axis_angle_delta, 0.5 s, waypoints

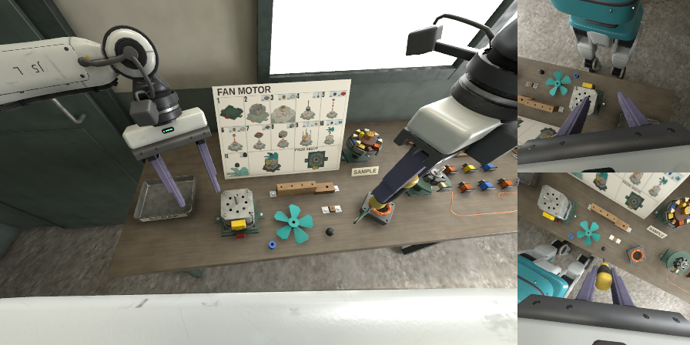R 302 -228 1082, 0 0 -100, 41 -91 0, 29. L 349 128 999, -34 -17 -92, -44 90 0, 68. Base. Head -1 54. Camera 143 -1 1353, 59 -1 -81, -2 -100 0

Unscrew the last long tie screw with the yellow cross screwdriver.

right position: 0.0 0.0 0.0; rotation: 0.71 0.04 -0.70 0.1; gripper: 0.0
left position: -0.3 -5.5 -1.4; rotation: 0.06 -0.35 -0.94 35.8; gripper: 4.6
base: 0.0 0.0 0.0
head: 0.0 -0.1
